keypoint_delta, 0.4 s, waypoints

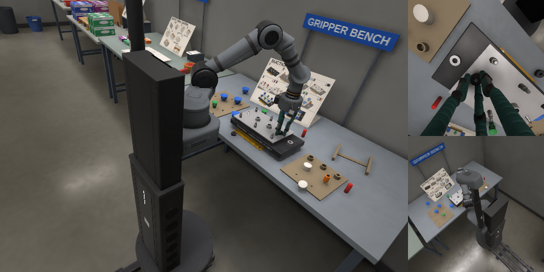R 436 664 978, 0 100 1, -87 0 -50, 28. Base. Camera 748, 5 59 80, 100 -8 0

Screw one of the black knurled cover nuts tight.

R499500499497500459504500541 B500500500
